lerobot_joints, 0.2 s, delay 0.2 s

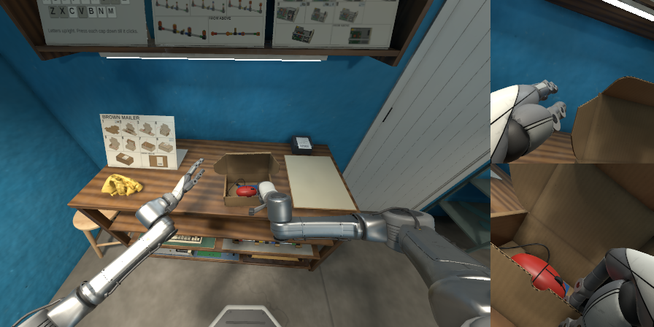R joints 42 40 -81 116 -5 -76 90, 572 -66 880, 24 4 -97, 96 13 24, 0, tips 17 43 134, 25 56 136, 7 55 134, -11 54 132. L joints 2 38 -30 113 13 -9 71, 589 167 958, 36 -81 -47, -88 -14 -44, 40, tips 30 -104 101, 29 -155 104, 5 -165 110, -19 -157 105. Torso joints 802. Base. Head 1 43. Camera 137 2 1506, 73 1 -69, 1 -100 0
{"right_j1.pos": 42.3, "right_j2.pos": 39.8, "right_j3.pos": -81.0, "right_j4.pos": 116.0, "right_j5.pos": -5.1, "right_j6.pos": -75.6, "right_j7.pos": 90.4, "right_grip.pos": 0, "right_thumb_x.pos": 17.3, "right_thumb_y.pos": 42.6, "right_thumb_z.pos": 133.5, "right_index_x.pos": 25.5, "right_index_y.pos": 55.7, "right_index_z.pos": 135.9, "right_middle_x.pos": 7.4, "right_middle_y.pos": 55.4, "right_middle_z.pos": 134.1, "right_ring_x.pos": -10.9, "right_ring_y.pos": 54.3, "right_ring_z.pos": 131.9, "left_j1.pos": 2.1, "left_j2.pos": 38.2, "left_j3.pos": -29.6, "left_j4.pos": 112.9, "left_j5.pos": 13.4, "left_j6.pos": -9.5, "left_j7.pos": 70.5, "left_grip.pos": 38, "left_thumb_x.pos": 30.4, "left_thumb_y.pos": -104.2, "left_thumb_z.pos": 101.0, "left_index_x.pos": 28.9, "left_index_y.pos": -155.0, "left_index_z.pos": 104.4, "left_middle_x.pos": 5.2, "left_middle_y.pos": -165.4, "left_middle_z.pos": 110.2, "left_ring_x.pos": -18.8, "left_ring_y.pos": -156.9, "left_ring_z.pos": 104.9, "t1.pos": 802.1, "forward.pos": 0.0, "left.pos": 0.0, "turn_left.pos": 0.0, "pan.pos": 0.6, "tilt.pos": 43.1}

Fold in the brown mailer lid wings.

{"right_j1.pos": 43.9, "right_j2.pos": 37.3, "right_j3.pos": -79.2, "right_j4.pos": 111.1, "right_j5.pos": -3.1, "right_j6.pos": -74.8, "right_j7.pos": 90.1, "right_grip.pos": 0, "right_thumb_x.pos": 21.3, "right_thumb_y.pos": 78.6, "right_thumb_z.pos": 114.5, "right_index_x.pos": 19.3, "right_index_y.pos": 32.7, "right_index_z.pos": 124.0, "right_middle_x.pos": 5.6, "right_middle_y.pos": 46.6, "right_middle_z.pos": 128.9, "right_ring_x.pos": -11.3, "right_ring_y.pos": 47.0, "right_ring_z.pos": 128.3, "left_j1.pos": 6.3, "left_j2.pos": 36.6, "left_j3.pos": -31.5, "left_j4.pos": 107.8, "left_j5.pos": 14.8, "left_j6.pos": -8.3, "left_j7.pos": 69.8, "left_grip.pos": 38, "left_thumb_x.pos": 30.0, "left_thumb_y.pos": -104.2, "left_thumb_z.pos": 101.0, "left_index_x.pos": 29.0, "left_index_y.pos": -154.4, "left_index_z.pos": 104.4, "left_middle_x.pos": 5.1, "left_middle_y.pos": -165.5, "left_middle_z.pos": 110.1, "left_ring_x.pos": -18.8, "left_ring_y.pos": -156.8, "left_ring_z.pos": 104.9, "t1.pos": 802.1, "forward.pos": 0.1, "left.pos": -0.1, "turn_left.pos": 0.0, "pan.pos": 0.5, "tilt.pos": 43.2}
